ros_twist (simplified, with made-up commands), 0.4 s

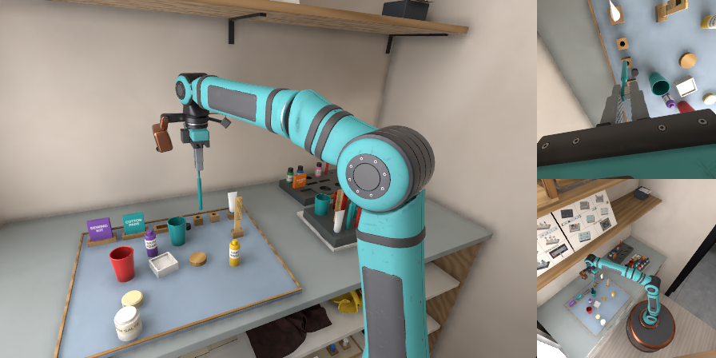R 721 240 220, 0 0 -100, -100 1 0, 13. Camera -88 405 557, 81 -41 -42, -43 -90 5

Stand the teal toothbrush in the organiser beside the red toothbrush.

twist: {linear: {x: 0.062, y: -0.225, z: 0.040}, angular: {x: 0.00, y: 0.00, z: 0.00}}
gripper: {position: 0.010}
